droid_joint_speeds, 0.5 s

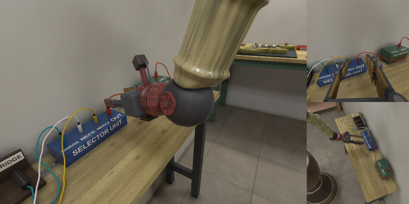R joints -1 5 83 74 -139 57 -12, 663 -137 153, 79 -53 -32, -56 -83 1, 55. Torso joints 324. Base. Camera 413 246 360, 31 -84 -45, -94 -32 -6

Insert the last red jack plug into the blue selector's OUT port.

[0.00, -0.04, -0.01, 0.04, 0.01, -0.03, -0.01, 0.58, 0.000, 0.000, 0.000, 0.000]
